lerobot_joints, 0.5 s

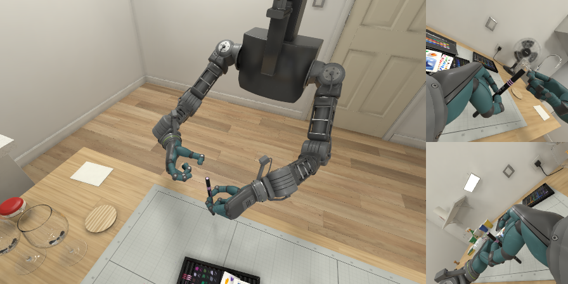R joints 49 13 -29 73 85 -39 38, 709 20 191, -3 99 -10, 100 4 3, 26, tips 16 18 107, 17 75 108, 6 44 74, -10 40 66. L joints 41 13 -18 77 60 -47 39, 729 65 116, 15 -92 -36, -99 -14 -6, 3, tips 18 -31 107, 19 -52 108, 6 -45 63, -10 -43 56. Torso joints 159. Base. Camera 1024 237 653, -65 -36 -67, -51 86 3
{"right_j1.pos": 49.5, "right_j2.pos": 12.7, "right_j3.pos": -29.2, "right_j4.pos": 72.7, "right_j5.pos": 84.8, "right_j6.pos": -39.1, "right_j7.pos": 38.0, "right_grip.pos": 27, "right_thumb_x.pos": 16.1, "right_thumb_y.pos": 18.4, "right_thumb_z.pos": 106.7, "right_index_x.pos": 16.5, "right_index_y.pos": 75.5, "right_index_z.pos": 107.6, "right_middle_x.pos": 6.0, "right_middle_y.pos": 43.7, "right_middle_z.pos": 74.4, "right_ring_x.pos": -9.8, "right_ring_y.pos": 40.2, "right_ring_z.pos": 66.2, "left_j1.pos": 41.4, "left_j2.pos": 12.9, "left_j3.pos": -17.9, "left_j4.pos": 77.3, "left_j5.pos": 60.3, "left_j6.pos": -46.7, "left_j7.pos": 39.3, "left_grip.pos": 3, "left_thumb_x.pos": 17.6, "left_thumb_y.pos": -30.5, "left_thumb_z.pos": 106.9, "left_index_x.pos": 19.0, "left_index_y.pos": -52.3, "left_index_z.pos": 107.8, "left_middle_x.pos": 6.2, "left_middle_y.pos": -44.7, "left_middle_z.pos": 62.6, "left_ring_x.pos": -9.9, "left_ring_y.pos": -42.7, "left_ring_z.pos": 55.8, "t1.pos": 158.6, "forward.pos": 0.0, "left.pos": 0.0, "turn_left.pos": 0.0}

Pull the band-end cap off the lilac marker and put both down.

{"right_j1.pos": 49.7, "right_j2.pos": 11.9, "right_j3.pos": -29.7, "right_j4.pos": 72.1, "right_j5.pos": 84.2, "right_j6.pos": -38.5, "right_j7.pos": 38.2, "right_grip.pos": 27, "right_thumb_x.pos": 16.0, "right_thumb_y.pos": 18.6, "right_thumb_z.pos": 106.8, "right_index_x.pos": 16.2, "right_index_y.pos": 75.6, "right_index_z.pos": 108.3, "right_middle_x.pos": 6.0, "right_middle_y.pos": 43.7, "right_middle_z.pos": 73.7, "right_ring_x.pos": -9.8, "right_ring_y.pos": 40.4, "right_ring_z.pos": 66.8, "left_j1.pos": 38.1, "left_j2.pos": 11.9, "left_j3.pos": -18.1, "left_j4.pos": 78.9, "left_j5.pos": 63.6, "left_j6.pos": -40.5, "left_j7.pos": 42.9, "left_grip.pos": 0, "left_thumb_x.pos": 16.9, "left_thumb_y.pos": -32.4, "left_thumb_z.pos": 105.4, "left_index_x.pos": 19.7, "left_index_y.pos": -46.6, "left_index_z.pos": 104.5, "left_middle_x.pos": 6.2, "left_middle_y.pos": -44.6, "left_middle_z.pos": 63.1, "left_ring_x.pos": -9.9, "left_ring_y.pos": -42.7, "left_ring_z.pos": 55.7, "t1.pos": 158.5, "forward.pos": 0.0, "left.pos": 0.1, "turn_left.pos": 0.0}
